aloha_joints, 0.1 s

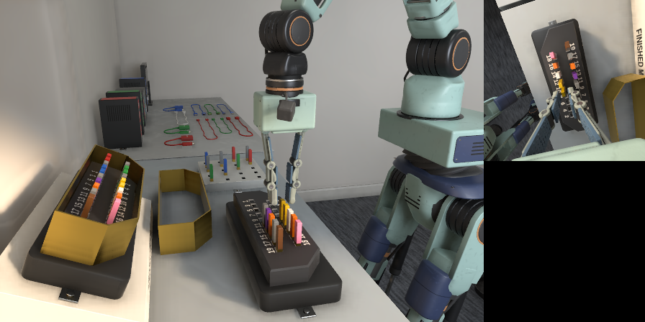R joints -23 32 0 107 0 41 -66, 468 189 120, 0 0 -100, 100 -1 0, 20. Torso joints 426. Base. Camera 675 810 394, -20 -93 -31, -98 21 -1
[-0.410, 0.553, -0.005, 1.863, 0.008, 0.722, -1.159, 0.14, 0.426, 0.000, 0.000, 0.000]

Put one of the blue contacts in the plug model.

[-0.365, 0.476, -0.003, 1.863, 0.007, 0.802, -1.201, 0.14, 0.426, 0.000, 0.000, 0.000]
